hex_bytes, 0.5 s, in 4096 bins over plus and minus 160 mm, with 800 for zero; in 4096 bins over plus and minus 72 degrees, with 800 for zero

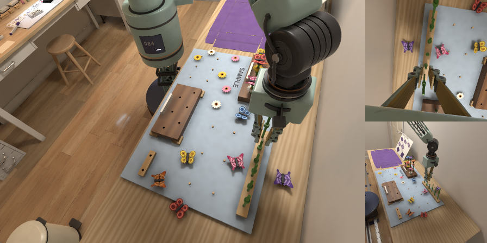R 165 588 297, 0 100 0, -92 0 40, 19. Base. Camera 1531, -13 83 54, 99 15 0

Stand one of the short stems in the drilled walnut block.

800802911800800800E44800800800
